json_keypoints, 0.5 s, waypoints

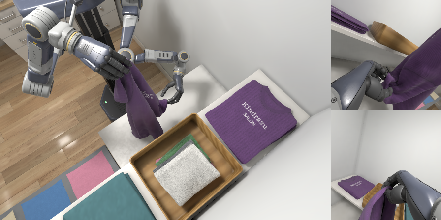R 563 -75 772, 35 49 -80, 87 15 47, 0, tips 13 56 117, 23 58 126, 3 60 126, -13 51 122, -28 53 109. L 554 82 330, 3 -93 -38, -100 1 -9, 30, tips 15 -25 124, 21 -69 125, 4 -70 126, -12 -70 122, -28 -72 109. Base. Camera 920 -181 1286, -30 22 -93, 59 81 0
{"right": {"points": [521.4, -133.9, 868.0, 554.4, -76.8, 767.2, 571.7, -73.7, 776.6], "thumb": [13.5, 55.7, 117.4], "index": [23.1, 58.0, 126.2], "middle": [3.1, 59.8, 126.2], "ring": [-12.6, 50.6, 121.9], "little": [-28.0, 53.3, 109.2]}, "left": {"points": [551.2, 193.0, 375.3, 529.4, 82.1, 328.0, 579.1, 81.7, 332.4], "thumb": [14.6, -24.6, 124.2], "index": [21.3, -69.3, 125.1], "middle": [3.7, -69.8, 125.5], "ring": [-12.4, -70.0, 121.9], "little": [-27.5, -72.1, 109.5]}, "base": [0.0, 0.0, 0.000]}

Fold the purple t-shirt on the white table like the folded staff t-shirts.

{"right": {"points": [521.4, -134.1, 868.2, 554.4, -77.1, 767.4, 571.8, -74.0, 776.8], "thumb": [19.6, 75.4, 104.1], "index": [19.3, 33.3, 114.7], "middle": [4.6, 46.7, 119.8], "ring": [-12.6, 50.5, 121.8]}, "left": {"points": [551.3, 194.3, 374.9, 525.1, 83.4, 327.2, 583.5, 82.9, 332.3], "thumb": [14.6, -19.5, 124.2], "index": [21.3, -73.4, 125.1], "middle": [3.6, -73.9, 125.5], "ring": [-12.4, -74.2, 121.9], "little": [-27.5, -76.2, 109.4]}, "base": [-0.2, 0.0, 0.000]}
